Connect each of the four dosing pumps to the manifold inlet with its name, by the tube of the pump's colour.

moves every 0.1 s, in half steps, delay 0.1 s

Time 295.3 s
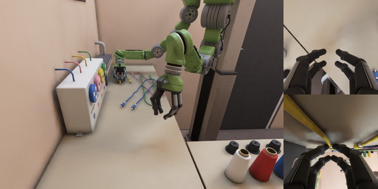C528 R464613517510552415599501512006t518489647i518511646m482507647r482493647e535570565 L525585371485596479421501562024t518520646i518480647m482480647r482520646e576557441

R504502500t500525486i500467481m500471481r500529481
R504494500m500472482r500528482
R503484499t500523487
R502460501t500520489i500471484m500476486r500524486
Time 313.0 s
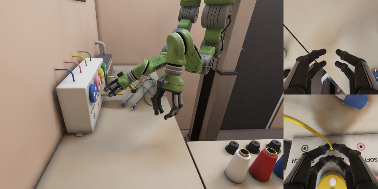C528 R457601446418557500500500400002t518492646i518511647m482505647r482495647e551559510 L525585371485597479421501562024t518520646i518480647m482480647r482520646e576557441

Rt500519490i500472485m500471483r500528483
Rt500521488i500469482m500469479r500531480
Rt500522488i500468481m500468479r500532479
R494498506
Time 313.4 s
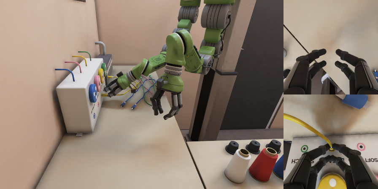C528 R457602446418558500500500400002t518493646i518511647m482505647r482495647e551559510 L525585371485597479421501562024t518520646i518480647m482480647r482520646e576557441

R492500507m500468479
R485498505
R479498504
R473496507
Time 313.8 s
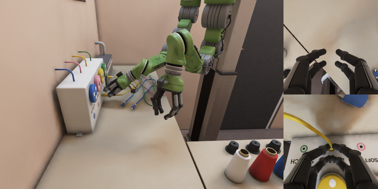C528 R456602446418558500500500400002t518493646i518511646m482504647r482495647e550558510 L525585371485597479421501562024t518520646i518480647m482480647r482520646e576557441

R469498510
R466500510
R467506509t500517491i500473486m500472483r500528483
R468508507t499512493i500479490m500477487r500523487
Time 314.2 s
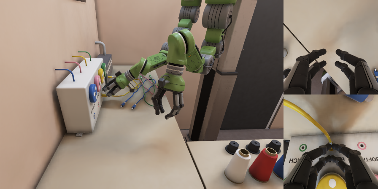C528 R455601446419558500500500400000t519495645i518509645m482504647r482495647e549556509 L526585371485597479421501562024t518520646i518480647m482480647r482520646e576557441

R470508504t499508496i500486494m500483492r500516492
Rt498504499i500492498m500490496r500510496
R477508508
R490508510
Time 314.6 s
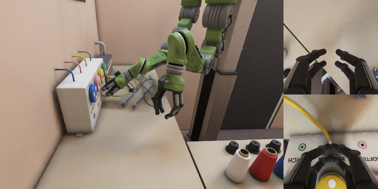C528 R454601445419558500500500400000t519493646i518509646m482504647r482494647e548555508 L526585371485597479421501562024t518520646i518480647m482480647r482520646e576557441

R501508510
R511508509
R517508510t500506498i500489496m500487494r500513494
R516508509t501506497i500488494m500486493r500514493
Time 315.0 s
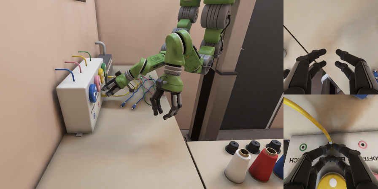C528 R454601446418557500500500400000t518494646i518510647m482505647r482494647e549557510 L524585371485597479421501562024t518520646i518480647m482480647r482520646e576557441

Rt501506496i500486493m500485492r500515492
Rt501501499i500491496m500490495r500510495
Rt500502499m500489495r500511495
hold
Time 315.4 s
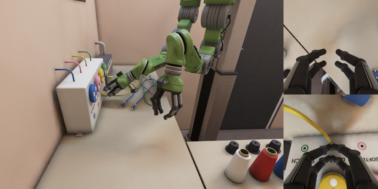C528 R456601446418557500500500400000t518496644i518509646m482505647r482494647e551559510 L525585371485597479421501562024t518520646i518480647m482480647r482520646e576557441

hold
R502502504t500499501i500497499m500494497r500506497
Rt500492502i500503501m500504499r500497499
Rt500488502i500508501m500510499r500491499
Rt500488501i500509501r500491499
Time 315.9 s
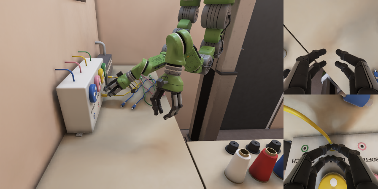C528 R456601446418557500500500400000t518495645i518508645m482506647r482493647e551559510 L525585371485597479421501562024t518520646i518480647m482480647r482520646e576557441

Ri500508501m500508500r500492500
Rt500498500r500496501
Ri500501500
R503496502i500499500
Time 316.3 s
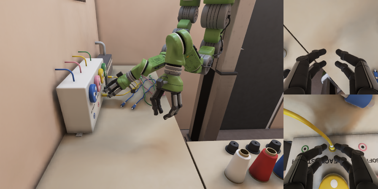C528 R456602447418557500500500400018t518484646i518517647m482516646r482484647e551559510 L525585371485597479421501562024t518520646i518480647m482480647r482520646e576557441

hold
R503498502500498500500
R501502503501496498500
R499504502499496497500
R499504502499496497500
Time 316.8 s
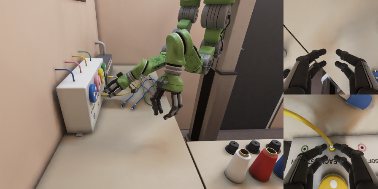C528 R456602446419558499501501400016t518484647i518516647m482516646r482484647e551559511 L525585371485597479421501562024t518520646i518480647m482480647r482520646e576557441

R501504503499494497500
R501504503499494497500
R501504503499494497500
R502504501
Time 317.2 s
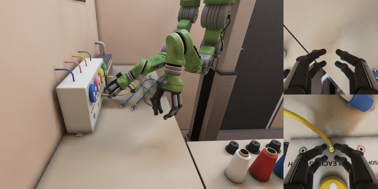C528 R456603446420560496505500400016t518484647i518516647m482516646r482484647e551560512 L525585371485597479421501562024t518520646i518480647m482480647r482520646e576557441

hold
R502498501
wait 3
R502496504
hold
hold
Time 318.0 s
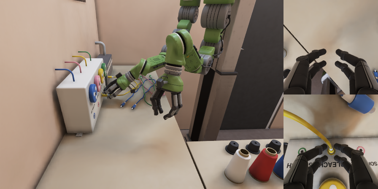C528 R456604446420560495506500400016t518484647i518516647m482516646r482484647e551561513 L525585371485597479421501562024t518520646i518480647m482480647r482520646e576557441

R502498504
hold
hold
R500492500t500505500i500495500m500496500r500506500
R497488498
